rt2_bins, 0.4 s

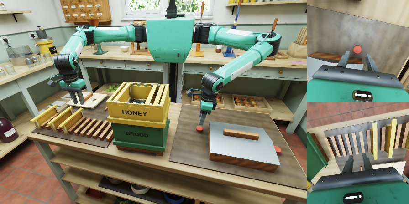R 738 -351 189, 0 0 -100, 2 -100 0, 30. L 610 266 92, 0 -10 -99, -100 0 0, 52. Camera 1273 218 587, -81 -25 -52, -28 96 -4

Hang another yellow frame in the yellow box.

0 129 73 92 128 128 126 186 128 128 128 128 128 128 135
